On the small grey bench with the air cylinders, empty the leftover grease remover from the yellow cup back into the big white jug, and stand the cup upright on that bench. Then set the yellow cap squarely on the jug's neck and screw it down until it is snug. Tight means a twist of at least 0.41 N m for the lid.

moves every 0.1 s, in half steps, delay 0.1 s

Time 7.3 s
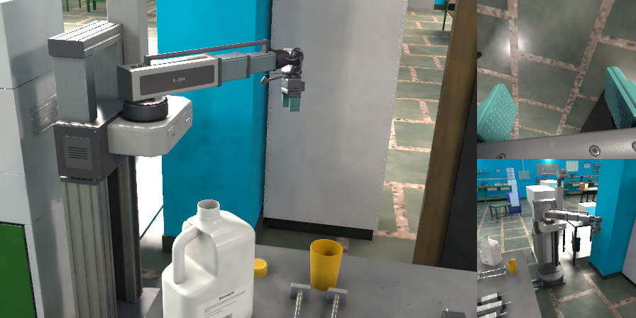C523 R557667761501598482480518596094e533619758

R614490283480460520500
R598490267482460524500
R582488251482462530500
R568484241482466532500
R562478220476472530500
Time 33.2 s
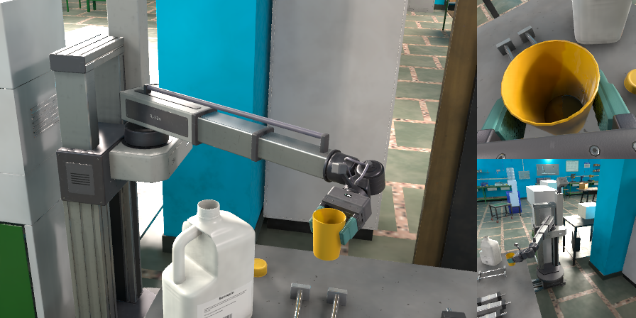C523 R553659523440537429423500564066e563641574

R500552500e502548500
R500554500e502548500
R502552500e502548500
R500548500e502548500
R500538500e502546502
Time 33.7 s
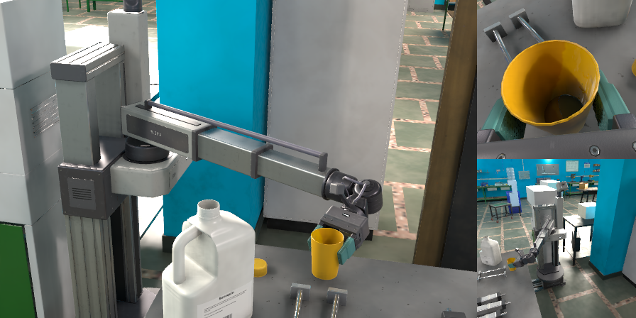C523 R553672523440537429423500564066e563654574

R500528500e502532500
R500514500e502516500
hold
hold
hold
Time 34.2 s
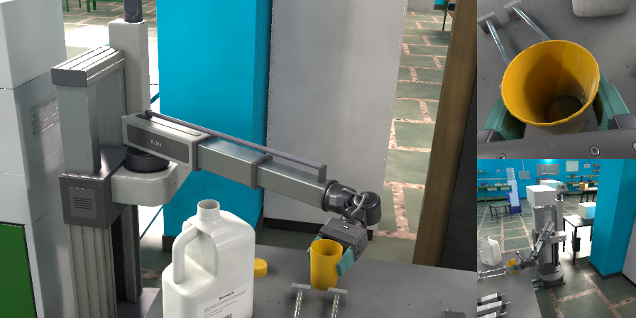C523 R553678523440535428423500564066e563661574

hold
hold
hold
R500500500500500500528
hold
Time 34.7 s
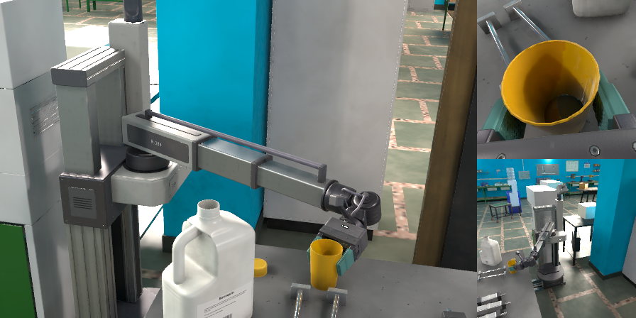C523 R553678523440535428423500564066e563660574

hold
hold
hold
hold
hold
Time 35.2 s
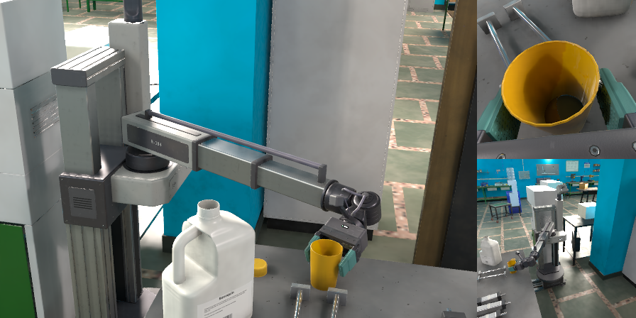C523 R553678523440535428423500564083e563660574

hold
hold
hold
hold
R500496500
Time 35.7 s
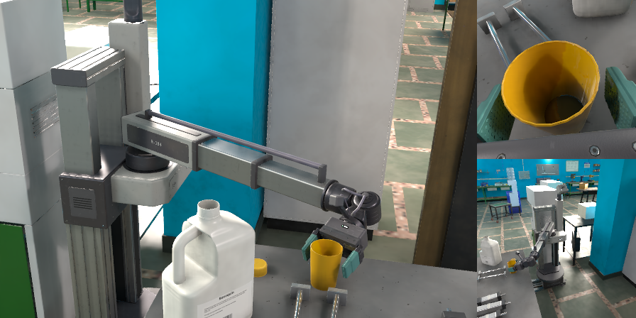C523 R553678523440535428423500564094e563660574

R500488500e502488500
R500472500e502474500
R500458500e502460500
R500444500e502452500
R500436500e504450502
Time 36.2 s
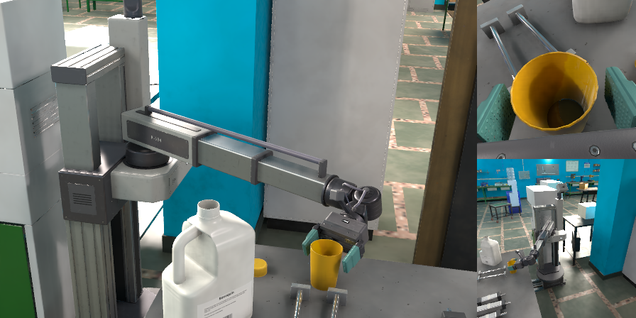C523 R553673523440535428423500564094e563656574

R500440500e504452502
R500444500e502452500
R500446500e502452500
R500444500e502452500
R500446500e502452500
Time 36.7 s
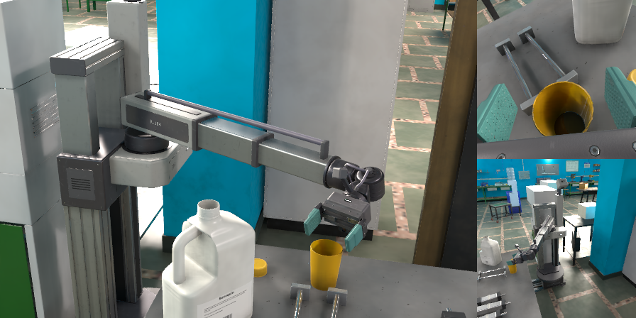C523 R553659523439533428423500564094e563643574

R500446500e502452500
R500446500e502452500
R500448500e502452500
R500460500e500454498
R500476500e500470498
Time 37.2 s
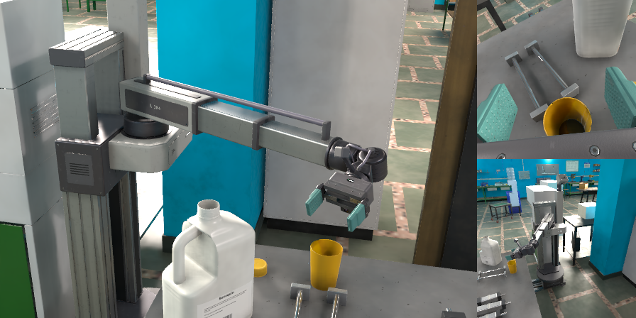C523 R553647523439534428423500564094e563631574

hold
hold
hold
hold
hold
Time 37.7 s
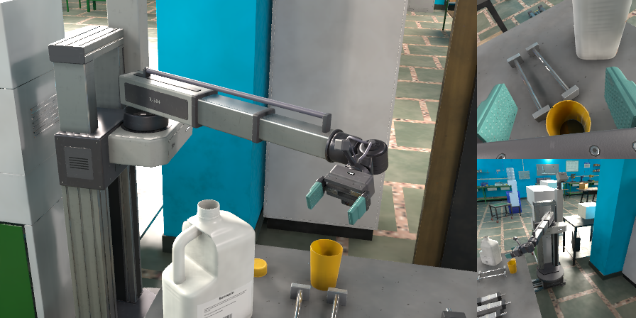C523 R553644523440535428423500564094e563627574

R492506498502502498500
R474522496510506490500
R448546494518512476500
R426568495528518464500
R410584501536524452500
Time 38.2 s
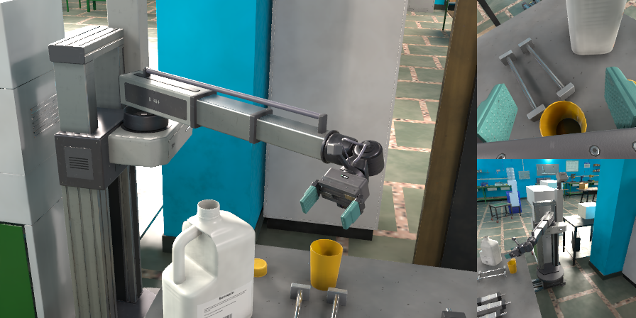C523 R548648522440544433426502567094e558627571

R406590511540528444500
R410590523542532436500
R420580533545536432500
R434564537543536434500
R450544540538534438500
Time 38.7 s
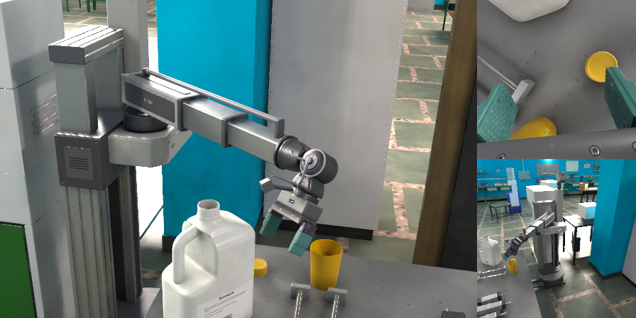C523 R526669526460586468448508585094e529627561

R464528538532530446500
R474514532528526456500
R484506520520518470500
R492502510510510482500
hold
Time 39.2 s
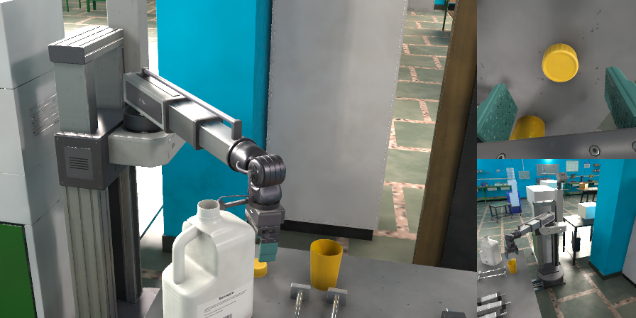C523 R517676534497600499473501596094e505627557

hold
hold
R500502500
R500514500e500514498
R500532500e500532498
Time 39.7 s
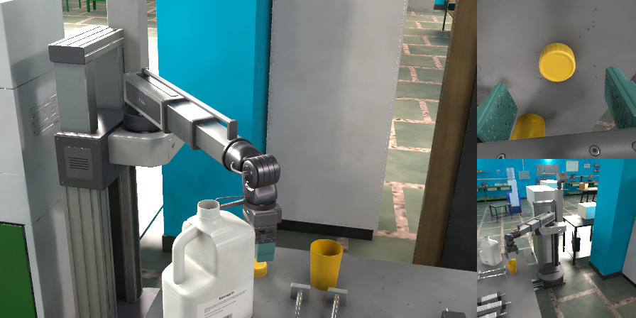C523 R516676535500600500474500597094e504627557

R500548500e500544498
R500556500e500548498
R500556500e500550498
R500550500e500548498
R500536500e500536498
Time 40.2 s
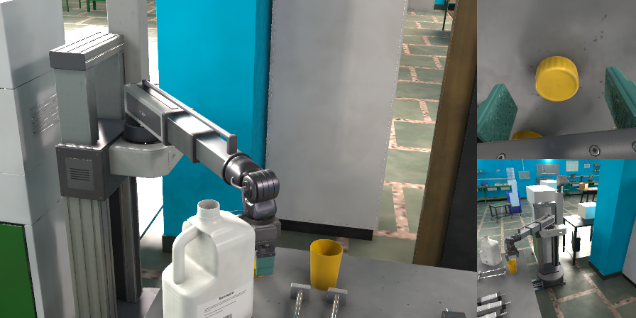C523 R516686535500600500474500597094e504637557

hold
hold
hold
hold
R500500500500500500460
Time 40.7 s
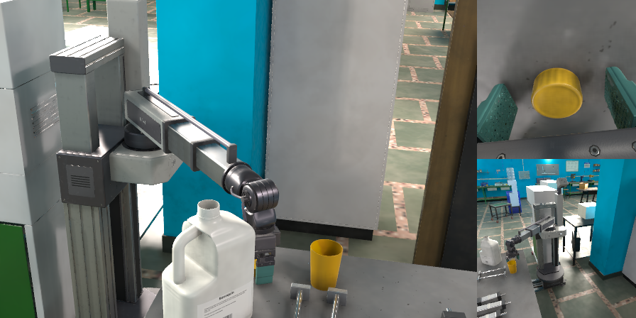C523 R516691535500600500474500597094e504642557

R500500500500500500460
R498500500500500500460
R498500500500500500460
R500500500500500500460
R500500500500500500466
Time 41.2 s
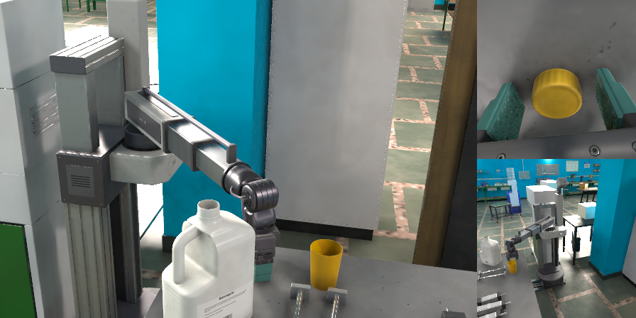C523 R516691535500600500474500597072e504642557

hold
hold
hold
hold
hold
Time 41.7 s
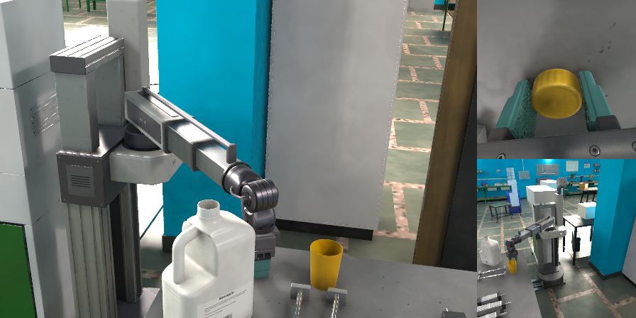C523 R516691535500600500474500597046e504642557

R500500500500500500490
hold
hold
hold
hold
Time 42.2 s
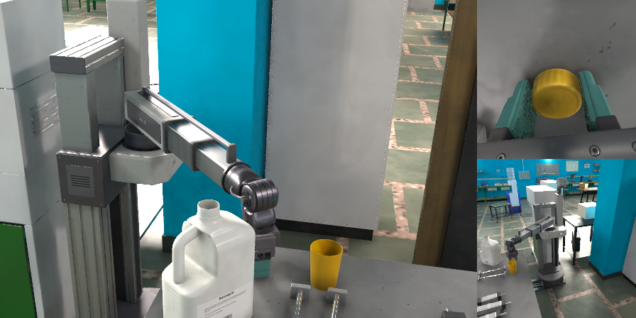C523 R516691535500600500474500597046e504642557

hold
hold
R500498500
R500494500
R500486500e500486498
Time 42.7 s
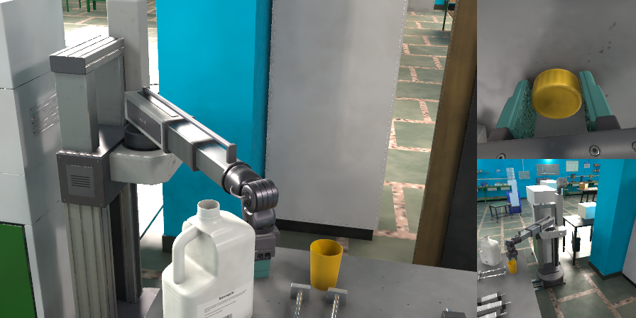C523 R516690535500600500474500597046e504642557

R500476500e500476498
R500466500e500466498
R500456500e500458498
R500448500e500454498
R500442500e500452498
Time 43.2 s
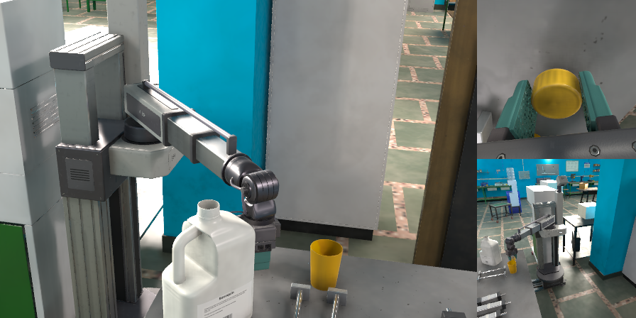C523 R516684535500600500474500597046e504635557

R500440500e500452498
R500440500e500452498
R500438500e500452498
R500438500e500452498
R500440500e500452498
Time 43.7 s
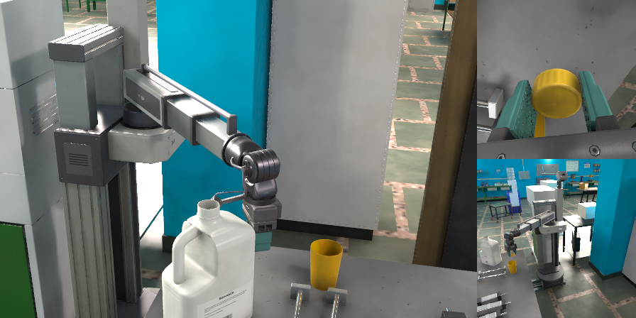C523 R516671535500600500474500597046e504623557

R500438500e500452498
R500438500e500452498
R500438500e500452498
R500438500e500452498
R500438500e500452498
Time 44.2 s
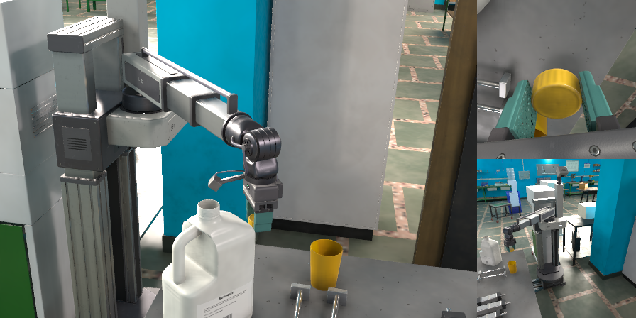C523 R516659535500600500474500597046e504610557

R500436500e500452498
R500436500e502452498
R500438500e502452498
R500440500e500452498
R500438500e500452498
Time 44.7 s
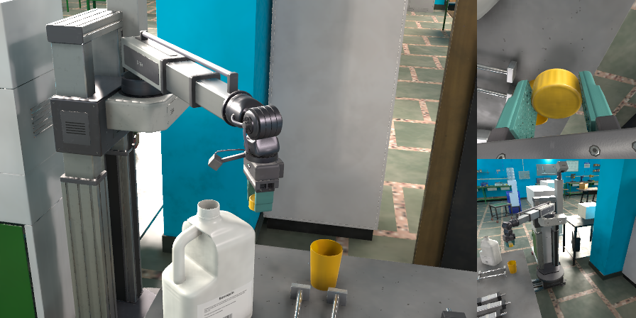C523 R516646535500600500474500597046e504598557

R500438500e500452498
R500438500e502452498
R500440500e502452498
R500438500e500452498
R500438500e500452498
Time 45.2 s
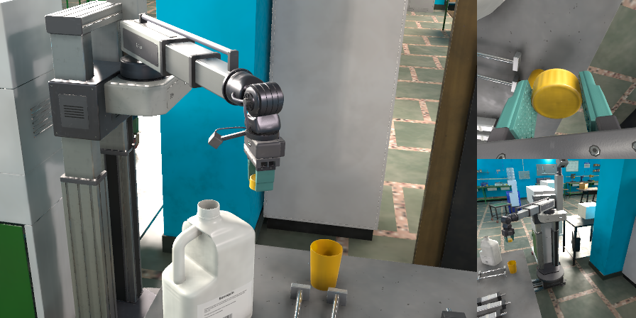C523 R516634535500600500474500597046e504585557

R500440500e500452498
R500446500e500452498
R500452500e502454498
R500466500e502466498
R500482500e500482498
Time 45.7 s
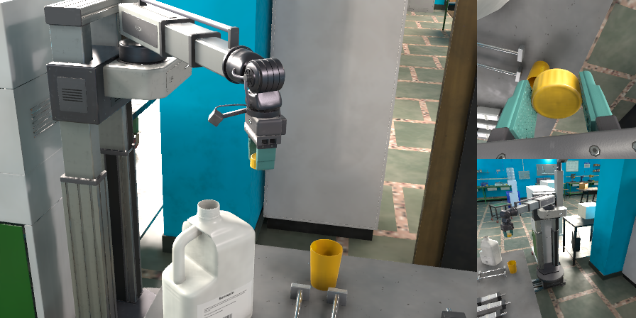C523 R516621535500600500474500597046e504573557

R502494500
hold
R500500500
hold
hold
